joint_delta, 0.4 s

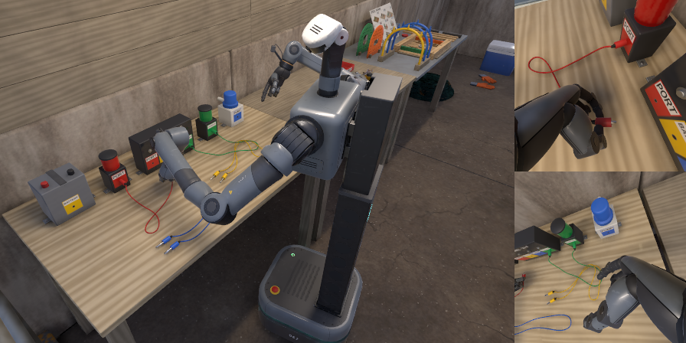R joints -18 67 35 122 -79 92 -100, 374 -265 241, -11 85 -52, 57 -37 -73, 49, tips 17 2 124, 28 91 125, 6 44 75, -13 40 67. L joints 30 41 -19 94 -141 95 -61, 595 187 39, 26 -55 -79, -9 -83 55, 2, tips 15 -32 107, 25 -56 108, 6 -45 64, -14 -43 56. Torso joints 627. Base. Camera -196 1008 898, 35 -71 -61, -90 -44 0

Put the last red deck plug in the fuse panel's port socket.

R501501500500501501500499t500500500i500500500m500500500r500500500 L554480471418516512592498t505484493i499515490m500500500r500500500 B500500500
